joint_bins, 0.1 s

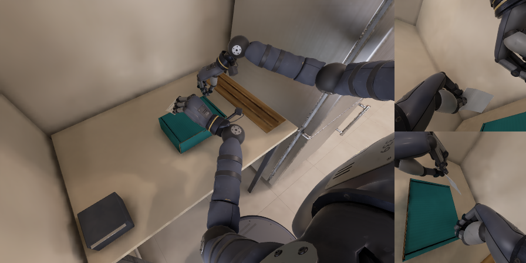R joints 48 25 -45 75 59 -64 -19, 633 -112 937, 0 0 -100, 65 76 0, 0, tips 15 41 124, 21 51 126, 4 49 125, -12 51 122, -27 53 110. L joints 15 -1 -47 85 93 67 -93, 591 41 988, 83 31 -47, -44 -16 -88, 0, tips 18 -41 124, 20 -51 126, 5 -49 123, -12 -44 120, -28 -49 110. Torso joints 790. Base. Camera 149 273 1474, 50 -34 -79, -58 -81 -2

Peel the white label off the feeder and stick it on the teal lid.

128 128 128 129 128 128 128 1 128 128 128 128 128 128 128 128 128 128 128 128 128 128 128 137 125 116 115 133 139 134 1 128 128 128 128 128 128 128 128 128 128 128 128 128 128 128 128 128 128 128
